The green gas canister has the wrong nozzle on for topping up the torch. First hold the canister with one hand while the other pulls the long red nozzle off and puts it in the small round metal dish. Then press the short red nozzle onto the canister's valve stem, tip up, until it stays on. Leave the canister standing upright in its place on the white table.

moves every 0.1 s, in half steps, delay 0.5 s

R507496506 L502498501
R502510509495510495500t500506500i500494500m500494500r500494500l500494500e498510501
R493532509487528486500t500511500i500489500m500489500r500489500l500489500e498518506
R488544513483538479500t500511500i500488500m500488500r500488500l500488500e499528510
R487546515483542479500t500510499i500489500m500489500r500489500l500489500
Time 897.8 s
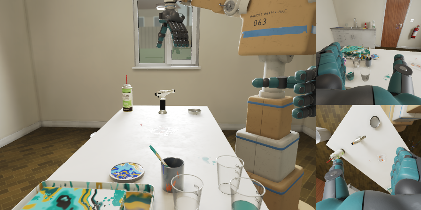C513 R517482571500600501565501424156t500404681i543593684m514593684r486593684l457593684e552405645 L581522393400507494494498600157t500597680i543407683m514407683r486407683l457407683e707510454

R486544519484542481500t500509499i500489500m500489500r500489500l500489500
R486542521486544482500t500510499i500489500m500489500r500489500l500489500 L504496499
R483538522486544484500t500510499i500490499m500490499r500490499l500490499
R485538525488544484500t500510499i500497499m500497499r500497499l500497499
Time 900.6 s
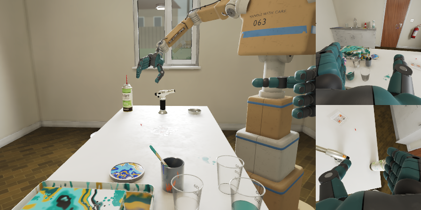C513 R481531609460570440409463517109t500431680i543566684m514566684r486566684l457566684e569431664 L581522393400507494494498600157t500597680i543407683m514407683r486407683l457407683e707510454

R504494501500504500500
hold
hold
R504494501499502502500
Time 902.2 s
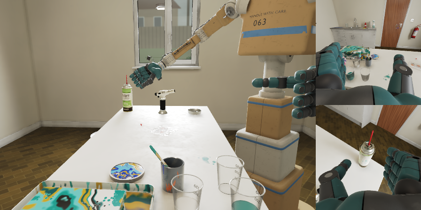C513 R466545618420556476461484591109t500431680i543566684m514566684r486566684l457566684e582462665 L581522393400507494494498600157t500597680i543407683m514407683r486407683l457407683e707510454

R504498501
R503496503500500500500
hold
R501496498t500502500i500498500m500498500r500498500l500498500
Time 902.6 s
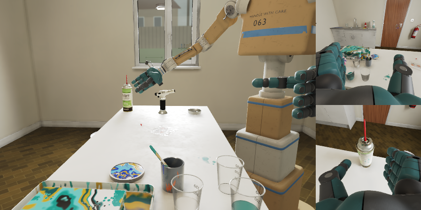C513 R465552613418557491489499599109t500431680i543566684m514566684r486566684l457566684e585478658 L581522393400507494494498600157t500597680i543407683m514407683r486407683l457407683e707510454

R487506496t500505500i500495500m500495500r500495500l500495500
R471520494
R463528490t500505500i500495500m500495500r500495500l500495500
R463528490t500505500i500495500m500495500r500495500l500495500
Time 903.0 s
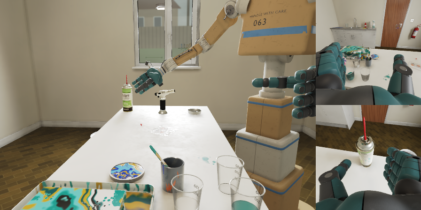C513 R465553613418557492490500600109t500431680i543566684m514566684r486566684l457566684e585480657 L581522393400507494494498600157t500597680i543407683m514407683r486407683l457407683e707510454

R465526492t500505500i500495500m500495500r500495500l500495500
R465526492t500505500i500495500m500495500r500495500l500495500
R469524491501500498500t500505500i500495500m500495500r500495500l500495500
R473518493t500505500i500495500m500495500r500495500l500495500
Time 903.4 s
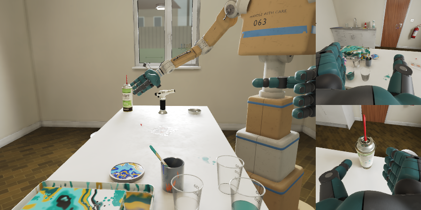C513 R460556612418557492490500600102t500434680i543562683m514562683r486562683l457562683e583483653 L581522393400507494494498600157t500597680i543407683m514407683r486407683l457407683e707510454

R485508496t500505500i500495500m500495500r500495500l500495500
Rt500505500i500495500m500495500r500495500l500495500
R504496501t500505500i500495500m500495500r500495500l500495500
Rt500505500i500495500m500495500r500495500l500495500
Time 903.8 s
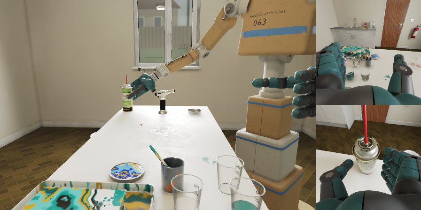C513 R452563611418557492490500600092t500439680i543557683m514557683r486557683l457557683e578491644 L581522393400507494494498600157t500597680i543407683m514407683r486407683l457407683e707510454

Rt500505500i500495500m500495500r500495500l500495500
Rt500505500i500495500m500495500r500495500l500495500
Rt500505500i500495500m500495500r500495500l500495500
Rt500505500i500495500m500495500r500495500l500495500
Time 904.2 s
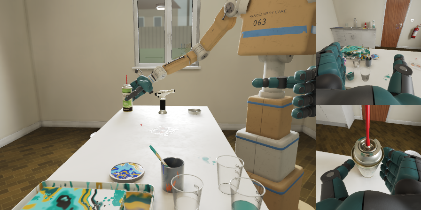C513 R448565610419558492490500600082t500443680i543551683m514551683r486551683l457551683e575493639 L581522393400507494494498600157t500597680i543407683m514407683r486407683l457407683e707510454

Rt500505500i500495500m500495500r500495500l500495500
Rt500505500i500495500m500495500r500495500l500495500
Rt500505500i500495500m500495500r500495500l500495500
Rt500499500i500495500m500495500r500495500l500495500
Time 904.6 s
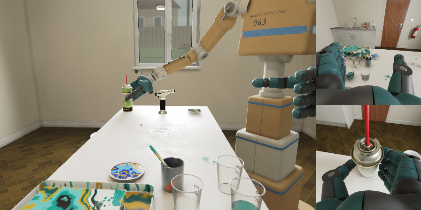C513 R448565610419558492490500600072t500448680i543546684m514546684r486546684l457546684e575493639 L581522393400507494494498600157t500597680i543407683m514407683r486407683l457407683e707510454

Rt500499500i500495500m500499500r500501500l500495500
Ri500495500r500501500l500495500
R504494499i500495500m500501500l500495500
R506492500
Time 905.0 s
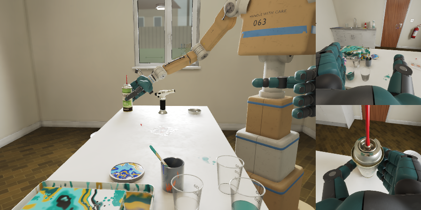C513 R448565610419558492490500600063t500452681i543541684m514541684r486541684l457541684e575493639 L581522393400507494494498600157t500597680i543407683m514407683r486407683l457407683e707510454

Ri500494500l500494500
hold
R502492499
hold
Rt500500499i500494500l500494500 Lt500497500i500503500m500503500r500503500l500503500
Lt500491500i500509500m500509500r500509500l500509500
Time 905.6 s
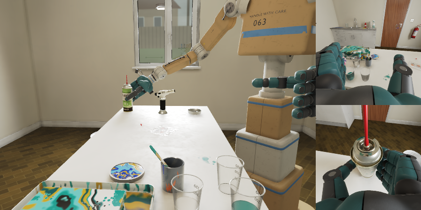C513 R449565610419558492490500600062t500450681i543538684m514538684r486538684l457538684e575493640 L581522393400507494494498600157t500597680i543407683m514407683r486407683l457407683e707510454

R502490499 Lt500488500i500512500m500512500r500512500l500512500
R503474497 Lt500489500i500512500m500512500r500512500l500512500
R503458490t500505500i500497499m500497499r500497499l500497499 Lt500490500i500511500m500511500r500511500l500511500
R503454459500496500500t500516498i500493498m500493498r500493498l500493498 Lt500490500i500511500m500511500r500511500l500511500
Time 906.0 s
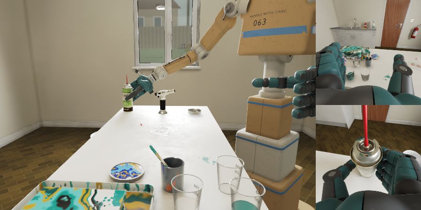C513 R449565610419558492490500600062t500449681i543538684m514538684r486538684l457538684e575493640 L581522393400507494494498600157t500597680i543407683m514407683r486407683l457407683e707510454

R504462424500490500500t500526495i500489497m500489497r500489497l500489497 Lt500490500i500511500m500511500r500511500l500511500
R503466399499486502500t500528494i500488497m500488497r500488497l500488497 Lt500490499i500510500m500510500r500510500l500510500
R506470390499482502500t500528494i500488497m500487497r500487497l500488497 Lt500491499i500504500m500504500r500504500l500504500
R513474387500478500500 Lt500496499i500504500m500504500r500504500l500504500
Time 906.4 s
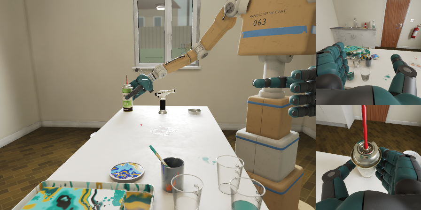C513 R449562610419558492490500600062t500449680i543537684m514537684r486537684l457537684e575492641 L581522393400507494494498600140t500585681i543420684m514420684r486420684l457420684e707510454

R520480391500474500500 L503498505500502500500t500497500
R529484394498468499500 L495508519497508495500i500501500m500501500r500501500l500501500
R536488394498464499500 L485518537497516489500t500489501i500504500m500504500r500504500l500504500
R537490396498462499500 L479522546495520486500t500499500i500500499m500500499r500500499l500500499
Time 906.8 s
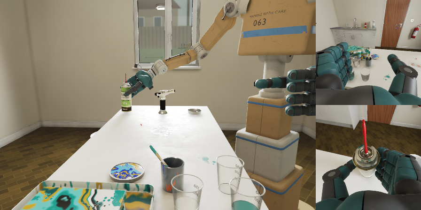C513 R449555593419557486483500599058t500452679i543536683m514536683r486536683l457535683e574492640 L581522393400507494494498600117t500574681i543432684m514432684r486432684l457432684e707510454

R538492399498462499500 L478524544496520484500t500490500i500504500m500504500r500504500l500504500
R542490400498460499500 L479524544496520484500t500502499i500499500m500499500r500499500l500499500
R548492403498460499500 L479524544496520484500
R551492406498460499500 L479524546496522484500i500499500m500499500r500499500l500499500
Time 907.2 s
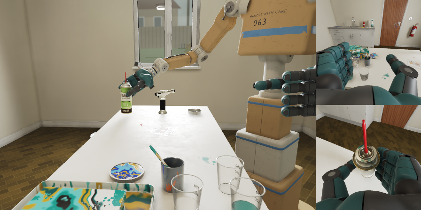C513 R454552569424558470463499593058t500452679i543536683m514536683r486536683l457535683e573497633 L580524396401510498498499600112t500571681i543434684m514434684r486434684l457434684e707510454

R552494409498462499500 L479524544496522484500
R554496409498462499500 L479522544496520484500
R556496412499460498500 L479522544496520484500
R559496413499460498500 L479522546496522484500
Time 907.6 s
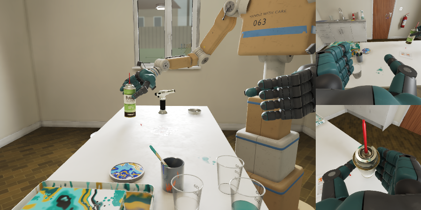C513 R462551547435558450439499579058t500452679i543536683m514536683r486536683l457535683e573501627 L574530406403521512512502599104t500565681i543436684m514436684r486436684l457436684e701511454

R559496413498462499500 L479526546496522484500
R558498412498462499500 L478524544495520486500
R558496410499462498500 L478526542495518486500
R562496409499462498500 L478532535497514489500
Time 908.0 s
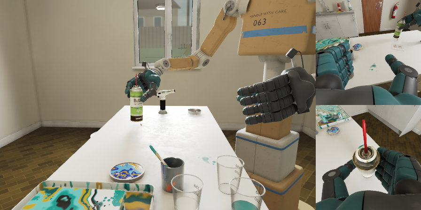C513 R473551526451557434419499559058t500452679i543536683m514536683r486536683l457535683e573505620 L569536416409532525528502596107t500568680i543435684m514435684r486435684l457435684e693512454

R566500410501464498500 L477538529498510493500
R569502409500466500500 L480540519
R571500410500468500500 L484534512
R572502412501470498500 L492520506
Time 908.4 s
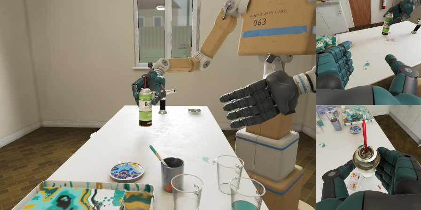C513 R485552507472557423406499534058t500452679i543536683m514536683r486536683l457535683e572508609 L564542426418543538542501591108t500568680i543435684m514435684r486435684l457435684e683512455

R573504414501472498500 L499504504
R575506415498474499500
R575506415498474499500
R575504415500474500500
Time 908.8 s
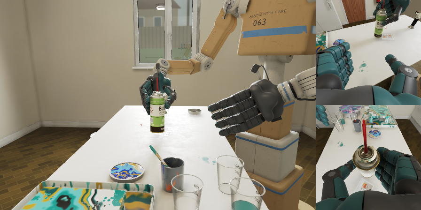C513 R499553487493557418400499509058t500452679i543536683m514536683r486536683l457535683e570510594 L559551432422547542548500588108t500568680i543435684m514435684r486435684l457435684e675511457

R571504416500476500500
R567508423500478500500
R559514435500482500500
R543518456
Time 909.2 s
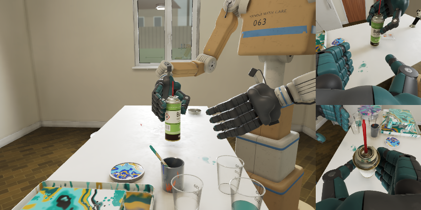C513 R515555468510557418401500488058t500452679i543536683m514536683r486536683l457535683e572511578 L558553432422547542548500588108t500568680i543435684m514435684r486435684l457435684e673512458

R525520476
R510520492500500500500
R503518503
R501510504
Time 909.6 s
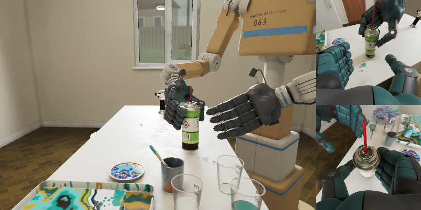C513 R530558450524557422404500470058t500452679i543536683m514536683r486536683l457535683e574509562 L558553432422547542548500588108t500568680i543435684m514435684r486435684l457435684e673512458

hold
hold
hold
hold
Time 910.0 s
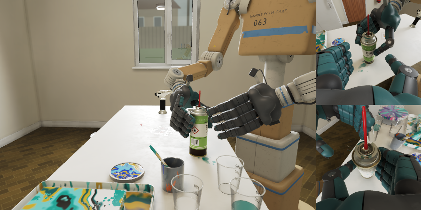C513 R535563444526557422405500468058t500452679i543536683m514536683r486536683l457535683e575507555 L558553432422547542548500588108t500568680i543435684m514435684r486435684l457435684e673512458

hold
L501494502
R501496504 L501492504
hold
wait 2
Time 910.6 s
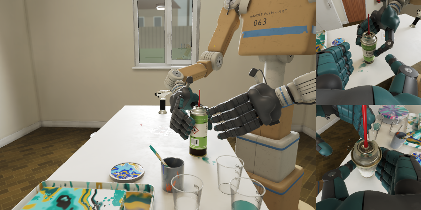C513 R535564444526557422405500468058t500452679i543536683m514536683r486536683l457535683e575507554 L558553432422547542548500588108t500568680i543435684m514435684r486435684l457435684e673512458

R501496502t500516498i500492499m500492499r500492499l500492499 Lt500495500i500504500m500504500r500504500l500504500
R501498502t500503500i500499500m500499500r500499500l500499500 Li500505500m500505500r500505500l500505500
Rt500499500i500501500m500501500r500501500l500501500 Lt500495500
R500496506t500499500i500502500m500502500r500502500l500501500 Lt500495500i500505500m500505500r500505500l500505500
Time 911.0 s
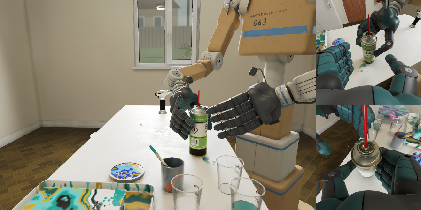C513 R535565445526557422405500468058t500452679i543535683m514536683r486536683l457535683e575507555 L558553432422547542548500588108t500568680i543435684m514435684r486435684l457435684e673512458

R496486522t500498500i500502500m500502500r500502500l500502500 Li500501500m500501500r500501500l500501500
R490472537t500498500i500503500m500503500r500503500l500503500 L499498504t500487500i500505500m500505500r500505500l500505500
R487460546t500493500i500510500m500511500r500511500l500510500 L482508512t500497500i500501500m500501500r500501500l500501500
R487456548496500499500t500491501i500512500m500515500r500512500l500512500 L466520520t500488500i500506500m500506500r500506500l500506500
R488452544489500495500t500495501m500511500 L454526523t500503500i500501500m500501500r500501500l500501500
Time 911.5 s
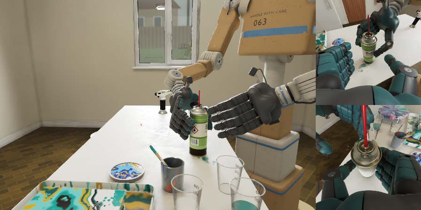C513 R535565445526557422405500468061t500450680i543537684m514537684r486537684l457537684e574507554 L558553432422547542548500588100t500564680i543439684m514439684r486439684l457439684e673512458

R488446536483498493500t500499501m500505500 L454526523t500503500
R492442529477498492500t500503500 L457526521i500498500m500498500r500498500l500498500
R496438522474500491500 L459526522
R499440518472500490500t500503500 L463522521i500499500m500499500r500499500l500499500
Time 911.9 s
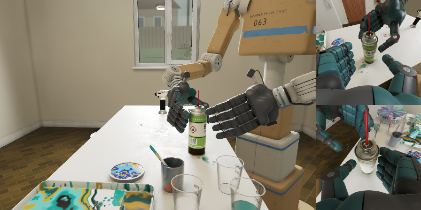C513 R532559452526557422405500469070t500447680i543543684m514543684r486543684l457543684e575509560 L555554433422546542548501588090t500558680i543442684m514442684r486442684l457442684e672511458

R498444514474500491500 L470518517
R498466508483500493500 L485510510
R501486502
L504496499
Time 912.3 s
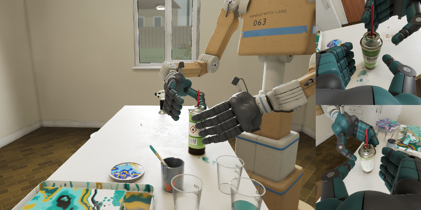C513 R530548459528546416405500468080t500444680i543550684m514550684r486550684l457550684e574511570 L545561438422546543548500588090t500559680i543443684m514443684r486443684l457443684e662509459

hold
hold
hold
hold
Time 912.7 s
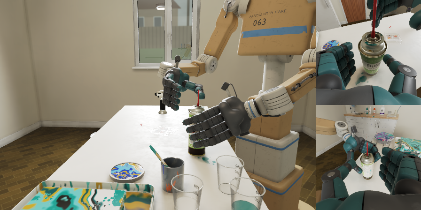C513 R529539462530531410405500469078t500446680i543550684m514550684r486550684l457550684e573512576 L539565441422546542548500588091t500560680i543443684m514443684r486443684l457443684e655506459

hold
R504496499
R505496497 L504494499
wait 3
R504490499496500501500t500505500i500494500m500494500r500494500l500494500 L505496505t500495500i500505500m500505500r500505500l500505500
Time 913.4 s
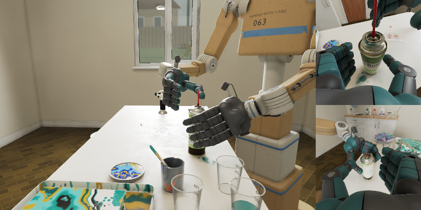C513 R529539462530531410405501468078t500446680i543550684m514550684r486550684l457550684e573511576 L539565441422547542548500588091t500560680i543443684m514443684r486443684l457443684e655506459

R505486497492500500500t500511500i500489500m500489500r500489500l500489500 L508496508
R505484497492500500500t500512500i500488500m500488500r500488500l500488500 L508494508t500495500i500505500m500505500r500505500l500505500
R504484499492500500500t500512500i500488500m500488500r500488500l500488500 L506494508t500495500i500505500m500505500r500505500l500505500
R505484497492500500500t500512500i500488500m500488500r500488500l500488500 Lt500495500i500505500m500505500r500505500l500505500
R505486497490500499500t500512500i500488500m500488500r500488500l500488500 Lt500495500i500505500m500505500r500505500l500505500
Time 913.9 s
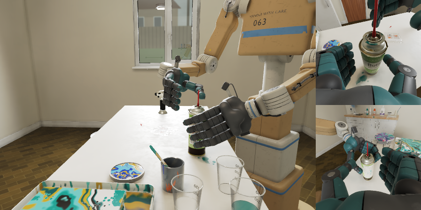C513 R529539461530531410405501468078t500446680i543550684m514550684r486550684l457550684e573512575 L539565440422547542548500588091t500560680i543443684m514443684r486443684l457443684e655506459

R505486497490500499500t500513500i500488500m500488500r500488500l500488500 Lt500495500i500505500m500505500r500505500l500505500
R504486499492500500500t500513500i500487500m500487500r500487500l500487500 Lt500495500i500505500m500505500r500505500l500505500
R506484500492500500500t500513500i500487500m500487500r500487500l500487500 Lt500495500i500505500m500505500r500505500l500505500
R507484498492500500500t500513500i500494500m500494500r500494500l500494500 Lt500500501i500505500m500505500r500505500l500505500
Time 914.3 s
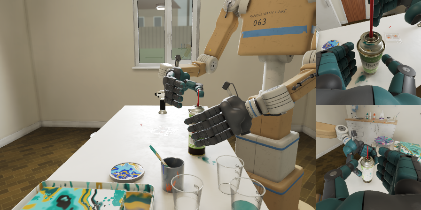C513 R530536460530526408405499468057t500455681i543539684m514539684r486539684l457539684e573512576 L540565442422547542548501588082t500556680i543448684m514448684r486448684l457448684e656507461

R505484497490500499500t500508500i500495500m500495500r500495500l500495500 Lt500501500i500505500m500505500r500505500l500505500
R505486497490498499500t500505498i500497499m500497499r500497499l500497499 Li500505500m500505500r500505500l500505500
R505484497492498500500t500503500i500498500m500498500r500498500l500498500 Li500505500m500505500r500505500l500505500
R505484495492500500500t500504499 Li500505500m500505500r500505500l500505500
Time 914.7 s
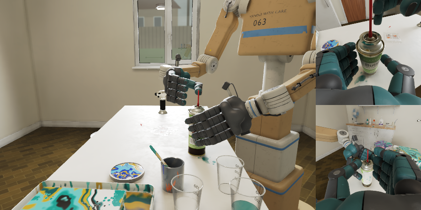C513 R530534460531519407405497468031t500468681i543525684m514525684r486525684l457525684e574512576 L540565442422547542548500588072t500551680i543454684m514454684r486454684l457454684e656507461

R508486492492500500500t500509497i500497499m500497499r500497499l500497499 Li500506500m500506500r500506500l500506500
R510486488t500501500i500499500m500499500r500499500l500499500 Li500506500m500501500r500506500l500506500
R508488486498500499500t500505498i500497499m500497499r500497499l500497499 L504498501i500506500r500506500l500506500
R508490486t500499501i500501500m500501500r500501500l500501500 Li500506500r500501500l500506500
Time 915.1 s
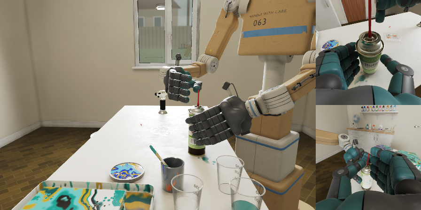C513 R531531459531513406405495468013t500478681i543516684m514516684r486516684l457516684e574512575 L540565442422547542548500588066t500551681i543459684m514459684r486459684l457459684e656507461

R508494486 L503500503
R508494488 L503502503t500499500i500506500l500506500
R504494493t500499501
hold
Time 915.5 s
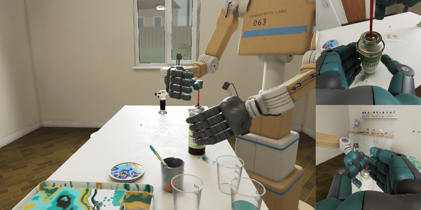C513 R532528457532508405405494468005t500483679i543514683m514514683r486514683l457514683e574512574 L540565442422547542548501588062t500552680i543464684m514464684r486464684l457464684e656507461

L503498503t500499500i500507499l500507499
hold
Lt500499500
hold
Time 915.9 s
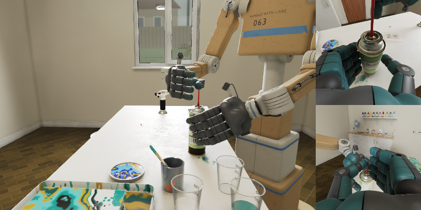C513 R533528454531507405405494468007t500482680i543515683m514515683r486515683l457515683e575512572 L540565441422546542548501588062t500553680i543465684m514465684r486465684l457465684e656507461

Lt500499500
Li500501500m500501500r500501500l500501500
Lt500493499i500504499m500504499r500504499l500504499
Lt500486498i500506498m500506498r500506498l500506498
R503496503 Lt500482498i500508498m500508498r500508498l500508498
hold
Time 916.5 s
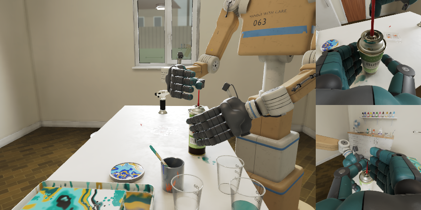C513 R533527454531507405405494468008t500482680i543515683m514515683r486515683l457515683e575512571 L540566442422547542548500588062t500554680i543466684m514466684r486466684l457466684e656507461

Lt500483498i500508498m500508498l500508498
Lr500508498
L504496501500500500500
hold
R504496499
R507496496
R510498492
R508498492
R507500491
R507500491
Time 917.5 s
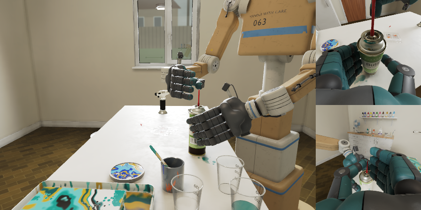C513 R533527454531507405405494468008t500482680i543515683m514515683r486515683l457515683e575512572 L540566442422547542548500588059t500552680i543467683m514467683r486467683l457468683e656507461

R507500491
R507500491
R506502493
R506504493
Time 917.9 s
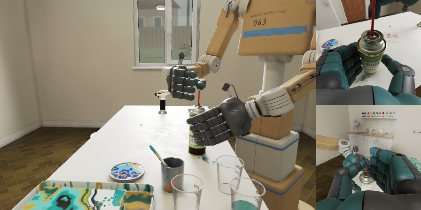C513 R534528452531507405405494468008t500482680i543515683m514515683r486515683l457515683e576512571 L540566442422547542548500588059t500552680i543467683m514467683r486467683l457468683e656507461

R503504497
R502502499
R502504501
R504504501
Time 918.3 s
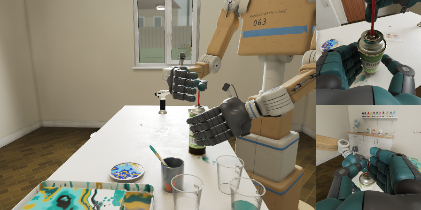C513 R535529450532507405405494468008t500482680i543515683m514515683r486515683l457515683e576512569 L540566442422547542548500588059t500552680i543467683m514467683r486467683l457468683e656507461

R504504501
R504504501
R502504501
R502504501
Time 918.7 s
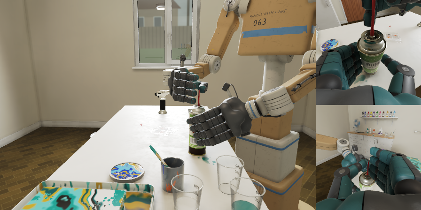C513 R535530449531507405405494468008t500482680i543515683m514515683r486515683l457515683e576511568 L540566442422547542548500588059t500552680i543468683m514467683r486468683l457468683e656507461

R502504501
R503504503
R504496501
hold
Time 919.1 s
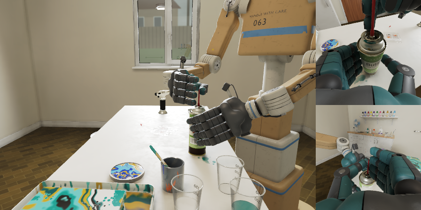C513 R535532449531507405405494468008t500482680i543515683m514515683r486515683l457515683e576511567 L540566442422547542548500588059t500552680i543467683m514467683r486467683l457468683e656507461

hold
hold
Rl500500501
hold
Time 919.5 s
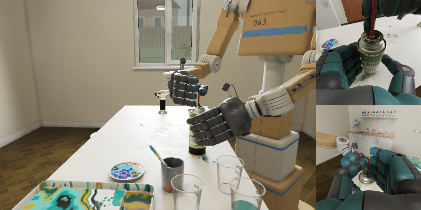C513 R535533449531507405405494468008t500482680i543515683m514515683r486515683l457515683e576511567 L540566442422547542548500588059t500552680i543467683m514467683r486467683l457468683e656507461

hold
R504494501498500499500
R505494497
R504496493
R505496491
R505496495
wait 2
